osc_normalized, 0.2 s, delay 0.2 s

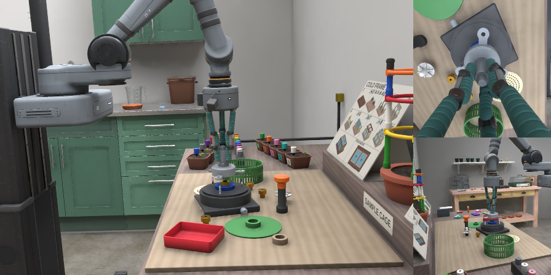R 506 -8 163, 0 0 -100, -88 -47 -1, 22. Base. Camera 514 -1223 439, -4 98 -18, 100 4 -4

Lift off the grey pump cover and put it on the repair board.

[-0.124, 0.246, 0.054, 0.005, -0.011, -0.102, 0.74, 0.000, 0.000, 0.000]
